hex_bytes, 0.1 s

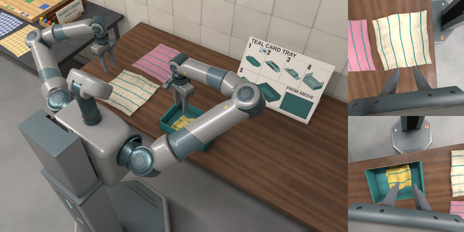R -8 1117 989, 0 100 0, -61 0 80, 46. L -385 1127 1291, 0 100 0, -58 0 -81, 46. Base. Camera 1257, -3 77 64, 100 4 0

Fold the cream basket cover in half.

8348A88078098028C0A407FC7FF830800800800A37800800800
